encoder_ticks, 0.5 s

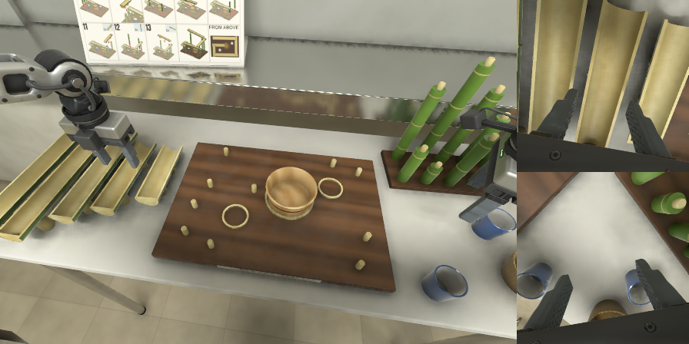R joints 85 70 -97 106 -96 79 -26, 414 -342 124, 3 -1 -100, 89 -45 3, 76. L joints 92 64 -113 93 -90 69 29, 442 368 86, 0 0 -100, -1 -100 0, 58. Torso joints 445. Base. Head 8 52. Camera 115 10 512, 62 8 -78, 14 -99 0
3019,2842,944,3258,954,2944,1757,76,3098,2775,763,3109,1022,2835,2376,58,445,0,0,2048,2136,2634

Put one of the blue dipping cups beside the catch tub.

2996,2888,930,3082,998,2904,1565,76,3098,2774,763,3108,1022,2835,2375,58,445,0,0,2048,2135,2633
